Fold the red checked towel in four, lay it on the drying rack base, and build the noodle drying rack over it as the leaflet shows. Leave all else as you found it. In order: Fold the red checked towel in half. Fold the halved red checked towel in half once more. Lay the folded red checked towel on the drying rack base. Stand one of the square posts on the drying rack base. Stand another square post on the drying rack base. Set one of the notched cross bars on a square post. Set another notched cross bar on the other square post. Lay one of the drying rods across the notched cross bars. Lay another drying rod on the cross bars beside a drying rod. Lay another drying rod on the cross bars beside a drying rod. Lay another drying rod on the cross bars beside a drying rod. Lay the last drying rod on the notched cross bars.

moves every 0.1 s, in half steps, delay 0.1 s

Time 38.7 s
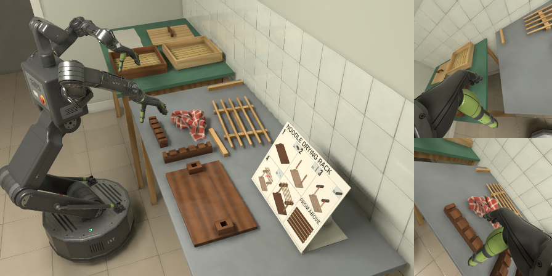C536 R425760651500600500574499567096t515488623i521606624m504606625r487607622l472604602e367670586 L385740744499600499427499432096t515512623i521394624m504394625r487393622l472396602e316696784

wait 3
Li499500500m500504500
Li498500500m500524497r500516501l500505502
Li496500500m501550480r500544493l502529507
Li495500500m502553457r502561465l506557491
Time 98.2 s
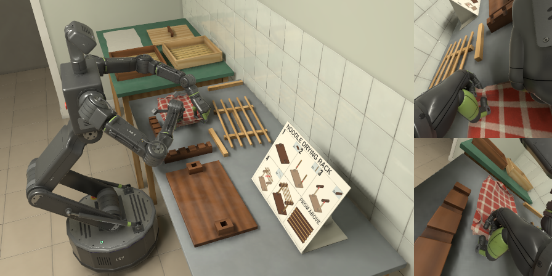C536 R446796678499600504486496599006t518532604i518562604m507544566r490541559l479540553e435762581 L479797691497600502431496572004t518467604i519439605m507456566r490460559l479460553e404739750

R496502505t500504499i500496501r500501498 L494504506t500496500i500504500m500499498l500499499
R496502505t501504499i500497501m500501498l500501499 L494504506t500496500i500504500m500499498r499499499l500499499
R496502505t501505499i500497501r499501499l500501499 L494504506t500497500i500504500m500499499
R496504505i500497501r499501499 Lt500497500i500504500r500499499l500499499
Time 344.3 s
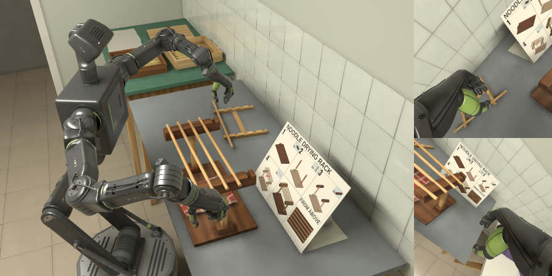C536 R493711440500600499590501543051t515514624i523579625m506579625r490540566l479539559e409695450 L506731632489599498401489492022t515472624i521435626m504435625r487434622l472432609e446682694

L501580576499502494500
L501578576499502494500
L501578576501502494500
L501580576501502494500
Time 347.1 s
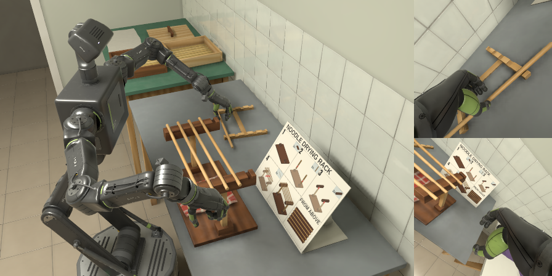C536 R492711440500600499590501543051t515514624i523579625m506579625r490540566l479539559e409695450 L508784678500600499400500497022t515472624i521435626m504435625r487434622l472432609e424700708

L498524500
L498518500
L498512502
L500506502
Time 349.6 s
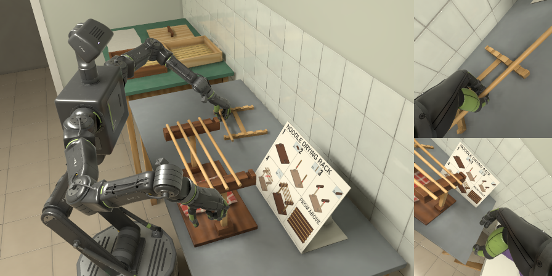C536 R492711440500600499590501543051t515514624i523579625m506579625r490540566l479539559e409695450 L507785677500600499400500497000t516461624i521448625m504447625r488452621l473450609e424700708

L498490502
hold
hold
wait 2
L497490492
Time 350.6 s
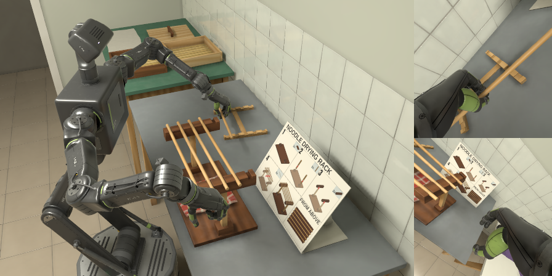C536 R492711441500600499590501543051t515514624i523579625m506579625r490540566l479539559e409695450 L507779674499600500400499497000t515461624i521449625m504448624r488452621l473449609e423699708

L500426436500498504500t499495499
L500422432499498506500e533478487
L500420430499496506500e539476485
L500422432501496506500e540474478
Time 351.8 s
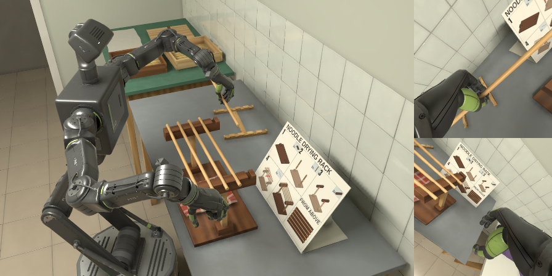C536 R493711440500600499590501543051t515514624i523579625m506579625r490540566l479539559e409695450 L509731630488599499401488490000t515461624i521449625m504448624r488452621l473449609e447683693

L499452420500498504500e548466434
L500470412499498506500e550472425
L500484406499496506500e547476420
L499496402498496504500
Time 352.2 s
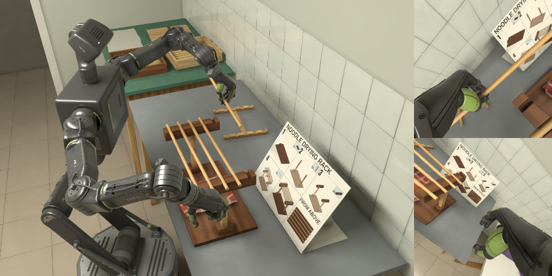C536 R492711440500600499590501543051t515514624i523579625m506579625r490540566l479539559e409695450 L509720609484599498402483488000t515461624i521449625m504448624r488452621l473449609e458675679

L501504402498496504500
L501508400498498504500
L499508400500498504500
L499506402498496504500e525496399
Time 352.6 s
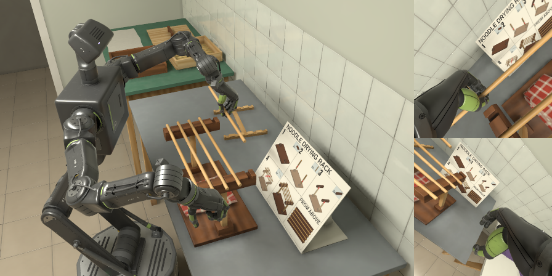C536 R493711440500600499590501543051t515514624i523579625m506579625r490540566l479539559e409695450 L510721587480598498403480485000t515461624i521449625m504448624r488452621l473449609e467673660

L499508400498496504500e517498398
L501506402498498504500e513506394
L500508404498498504500e507510393
L498504414498496504500e498506404
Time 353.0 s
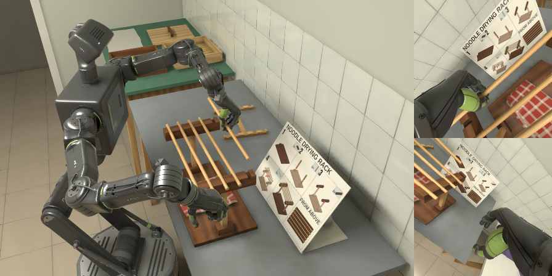C536 R492711440500600499590501543051t515514624i523579625m506579625r490540566l479539559e409695450 L510723568477597497404477483000t515461624i521449625m504448624r488452621l473449609e471673638

L498506430
L500502452t500494498i500504499r500500501
L500500472498500500500
L499498490
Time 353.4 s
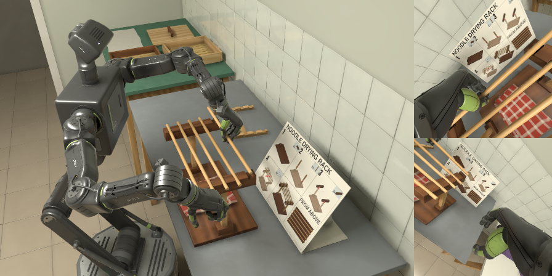C536 R492711440500600499590501543051t515514624i523579625m506579625r490540566l479539559e409695450 L511725550475597496405474482000t515461624i521449625m504448624r487451622l473448609e470675621

Li499505498r500502499
hold
L496498502
L496500502
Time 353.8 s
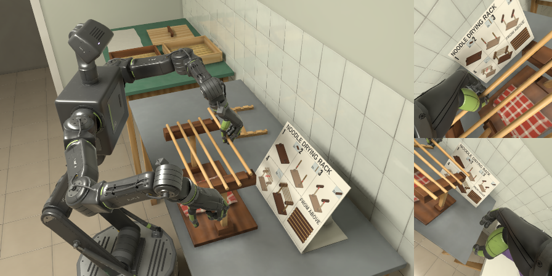C536 R492711440500600499590501543051t515514624i523579625m506579625r490540566l479539559e409695450 L511725550474597496405474482000t515461624i521449625m504448624r487452622l473448609e470675619

L498506502500498500500
L500514504
L500518504
L501518506
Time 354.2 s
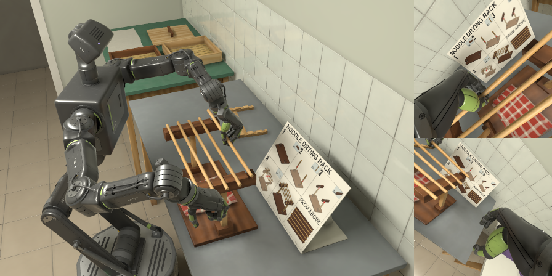C536 R492711440500600499590501543051t515514624i523579625m506579625r490540566l479539559e409695450 L511727549474597496405474481000t515461624i521449625m504448624r487452622l473448609e470676619

L500516504
L500514504
L500514504
L500512504
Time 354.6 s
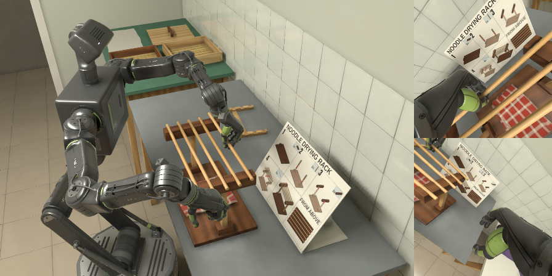C536 R493711440500600499590501543051t515514624i523579625m506579625r490540566l479539559e409695450 L512731550474597496405474481000t515461624i521449625m504448624r487452622l473448609e471678619

L500506504500498500500
hold
L496498502500500500500
L496498502
hold
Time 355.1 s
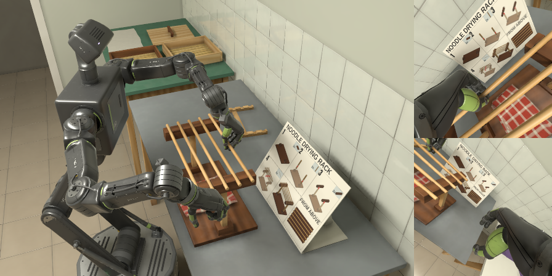C536 R492711440500600499590501543051t515514624i523579625m506579625r490540566l479539559e409695450 L512733550474597496406474480000t515461624i521449625m504448624r487452622l473448609e471679619

hold
L496498504
hold
hold
L498498504
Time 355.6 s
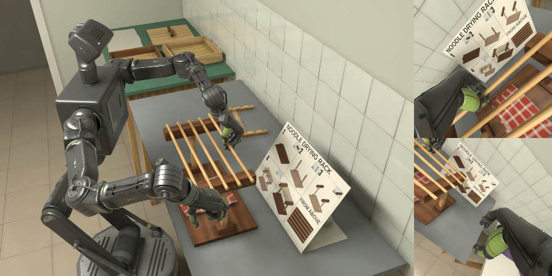C536 R492711440500600499590501543051t515514624i523579625m506579625r490540566l479539559e409695450 L512733550474597496406474480000t515461624i521449625m504448624r487452621l473448609e471679619

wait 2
Lt500497499i500502499
Lt499500500i500501500r500501500
Lt500502500i500498500m500498500r500498500l500498500
Lt500504500i500496500m500495500r500495500l500497500
Lt500510500i500487500m500489501r499484500l500485500
Li500487500m500490501r500487500
Lt500505500i500492500m500493501
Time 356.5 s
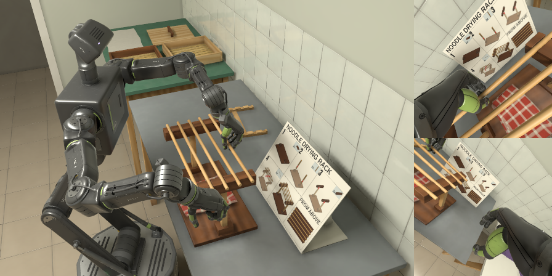C536 R492711440500600499590501543051t515514624i523579625m506579625r490540566l479539559e409695450 L512733550474597496406474480009t515466624i521443625m504442624r487445622l473443609e471679620

Lr501495500l500496500
hold
Lm500499500
Lr500499500
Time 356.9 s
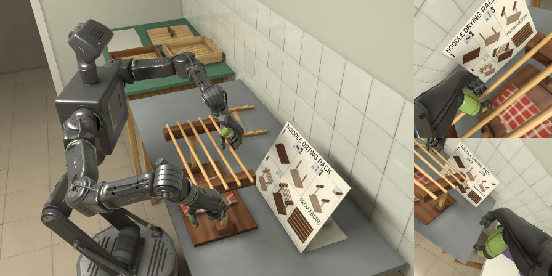C536 R492711440500600499590501543051t515514624i523579625m506579625r490540566l479539559e409695450 L512733550474597496406474480021t515471624i521435625m504435625r487436621l473433609e471679620

L496500502
L498498502
L500490504
L502476504
L504462504
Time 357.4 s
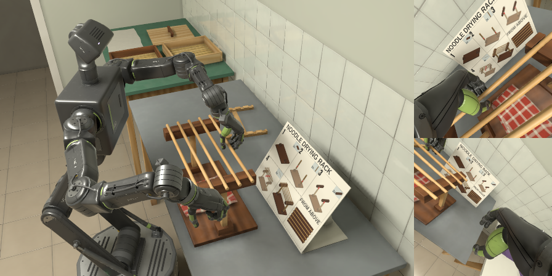C536 R492711440500600499590501543051t515514624i523579625m506579625r490540566l479539559e409695450 L512732550474597496406474480021t515471624i521435625m504435625r488434622l473432609e471679619

L499448506e493472491
L487434507e492464495
L475428508t500509500i500491500m500491500r500491500l500491500e490460501
L464432507
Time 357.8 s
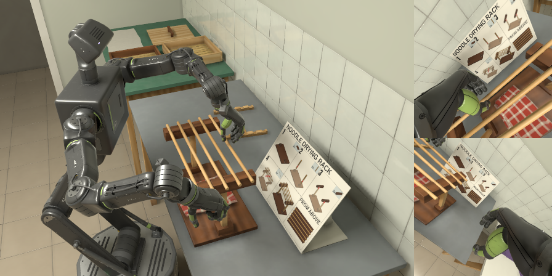C536 R493711440500600499590501543051t515514624i523579625m506579625r490540566l479539559e409695450 L512722551474597496406474480021t515471624i521435625m504435625r488434622l473432609e469674619

L464444507i500493500
L470462505
L482478504
hold
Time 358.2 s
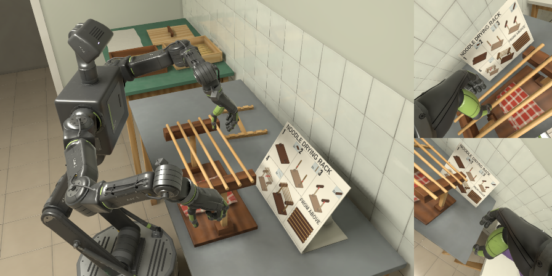C536 R492711440500600499590501543051t515514624i523579625m506579625r490540566l479539559e409695450 L505710552475597495405474480039t514480624i521426625m504426625r488425622l473423609e468667621

L496498502
hold
hold
hold
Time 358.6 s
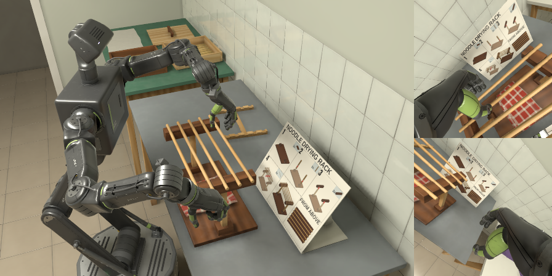C536 R493711440500600499590501543051t515514624i523579625m506579625r490540566l479539559e409695450 L505709552474597496406474480039t514480624i521426625m504426625r488425622l473423609e468666621

L498498504
hold
hold
hold
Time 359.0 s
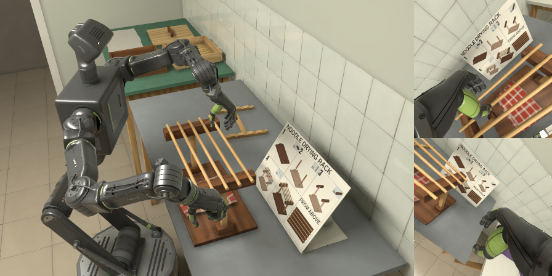C536 R492711440500600499590501543051t515514624i523579625m506579625r490540566l479539559e409695450 L505709552474597496406474480039t514480624i521426625m504426625r488425622l473423609e468667622

done
